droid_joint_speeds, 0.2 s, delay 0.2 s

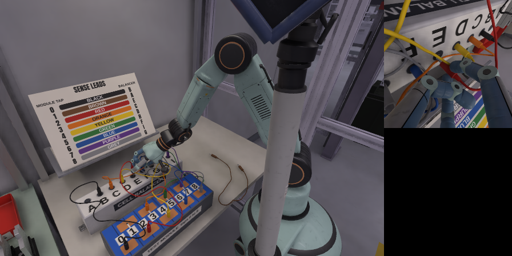R joints -22 23 126 121 31 -155, 436 308 139, 37 65 -66, 34 57 75, 20, tips 0 28 102, 12 5 145, -12 6 145. Torso joints 279. Base. Camera -166 573 742, 61 -58 -54, -68 -73 3

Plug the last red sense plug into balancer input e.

[0.05, 0.04, -0.10, -0.14, -0.01, 0.12, 0.97, 0.000, 0.000, 0.000, 0.000, 0.000, 0.000, 0.000, 0.000, 0.000, 0.000, 0.000, 0.000, 0.00]
